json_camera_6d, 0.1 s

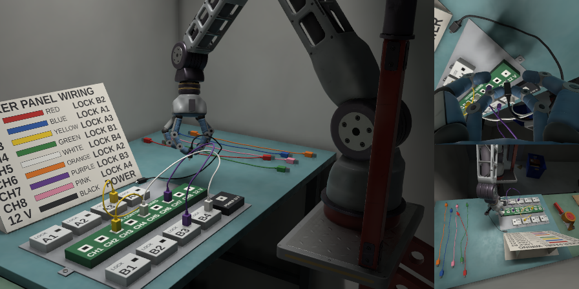R -76 15 1326, -1 100 2, 97 0 23, 46, tips 18 -30 130, 18 32 130, -18 14 145, -18 -11 144. Base. Camera 533, 1 -95 -31
{"arm": {"position": [-0.076, 0.015, 1.326], "rotation": [-0.226, -0.018, 0.974, 0.974, 0.004, 0.226], "gripper": 0.046, "thumb": [0.018, -0.030, 0.130], "index": [0.018, 0.032, 0.130], "middle": [-0.018, 0.014, 0.145], "ring": [-0.018, -0.011, 0.144]}, "base": [0.000, 0.000, 0.000]}

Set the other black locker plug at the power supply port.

{"arm": {"position": [-0.080, -0.007, 1.333], "rotation": [-0.470, -0.173, 0.866, 0.883, -0.103, 0.459], "gripper": 0.046, "thumb": [0.018, -0.030, 0.130], "index": [0.018, 0.032, 0.130], "middle": [-0.019, 0.008, 0.143], "ring": [-0.018, -0.005, 0.142]}, "base": [0.000, 0.000, 0.000]}
